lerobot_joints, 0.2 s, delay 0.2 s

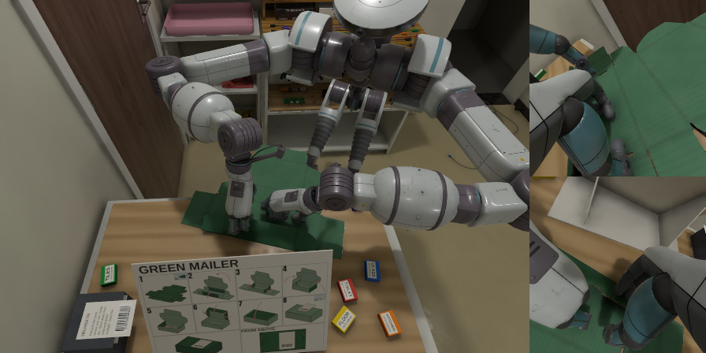R joints 124 51 -76 116 74 -87 54, 700 -151 67, -25 -4 -97, 95 17 -26, 55, tips 21 22 153, 29 96 155, 5 100 155. L joints 129 39 -92 115 91 -51 -2, 646 -53 11, -1 0 -100, -22 98 0, 21, tips 24 -29 131, 25 -87 132, 9 -55 83. Torso joints 240. Base. Camera 1090 72 818, -56 -24 -79, -40 91 1
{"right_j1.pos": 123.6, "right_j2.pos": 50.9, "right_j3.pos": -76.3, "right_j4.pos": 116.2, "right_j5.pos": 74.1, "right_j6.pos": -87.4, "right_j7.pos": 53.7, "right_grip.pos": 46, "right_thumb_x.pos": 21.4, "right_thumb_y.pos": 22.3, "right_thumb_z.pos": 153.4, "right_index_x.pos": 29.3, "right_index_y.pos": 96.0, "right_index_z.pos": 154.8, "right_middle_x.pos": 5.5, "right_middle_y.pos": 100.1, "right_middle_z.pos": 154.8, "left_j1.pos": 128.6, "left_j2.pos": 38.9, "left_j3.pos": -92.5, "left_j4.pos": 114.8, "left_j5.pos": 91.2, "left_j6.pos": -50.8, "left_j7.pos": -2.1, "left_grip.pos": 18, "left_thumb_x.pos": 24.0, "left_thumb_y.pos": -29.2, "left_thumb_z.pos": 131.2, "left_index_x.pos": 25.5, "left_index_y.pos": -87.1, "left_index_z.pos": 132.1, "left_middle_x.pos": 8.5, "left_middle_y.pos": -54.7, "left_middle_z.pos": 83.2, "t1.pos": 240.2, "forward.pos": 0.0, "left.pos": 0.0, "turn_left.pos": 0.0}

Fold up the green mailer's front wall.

{"right_j1.pos": 123.2, "right_j2.pos": 51.0, "right_j3.pos": -75.5, "right_j4.pos": 116.4, "right_j5.pos": 70.5, "right_j6.pos": -84.9, "right_j7.pos": 54.0, "right_grip.pos": 37, "right_thumb_x.pos": 21.6, "right_thumb_y.pos": 22.5, "right_thumb_z.pos": 153.5, "right_index_x.pos": 30.4, "right_index_y.pos": 90.1, "right_index_z.pos": 154.9, "right_middle_x.pos": 6.3, "right_middle_y.pos": 84.4, "right_middle_z.pos": 152.6, "left_j1.pos": 128.0, "left_j2.pos": 38.9, "left_j3.pos": -93.0, "left_j4.pos": 114.7, "left_j5.pos": 90.5, "left_j6.pos": -50.5, "left_j7.pos": -2.1, "left_grip.pos": 21, "left_thumb_x.pos": 24.1, "left_thumb_y.pos": -26.8, "left_thumb_z.pos": 133.0, "left_index_x.pos": 24.5, "left_index_y.pos": -89.6, "left_index_z.pos": 135.0, "left_middle_x.pos": 8.5, "left_middle_y.pos": -54.5, "left_middle_z.pos": 88.2, "t1.pos": 239.3, "forward.pos": -0.2, "left.pos": 0.0, "turn_left.pos": 0.0}
